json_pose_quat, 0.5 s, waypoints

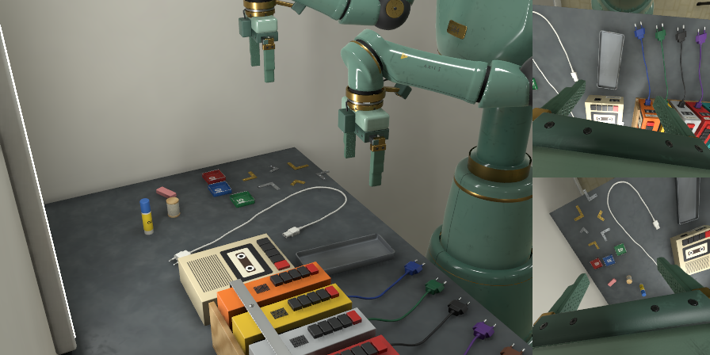R 448 -273 1124, 0 0 -100, 0 100 0, 110. L 344 54 1025, 0 0 -100, 0 100 0, 110. Base. Camera 766 977 1548, -22 -85 -48, -96 26 -3
{"right": {"position": [0.448, -0.273, 1.124], "rotation": [0.000, 0.000, -1.000, -0.001], "gripper": 0.110}, "left": {"position": [0.344, 0.054, 1.025], "rotation": [0.000, 0.000, -1.000, -0.001], "gripper": 0.110}, "base": [0.000, 0.000, 0.000]}

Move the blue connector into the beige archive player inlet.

{"right": {"position": [0.448, -0.271, 1.125], "rotation": [0.000, 0.000, -1.000, 0.000]}, "left": {"position": [0.344, 0.055, 1.025], "rotation": [0.000, 0.000, -1.000, 0.000]}, "base": [0.007, -0.046, -0.002]}
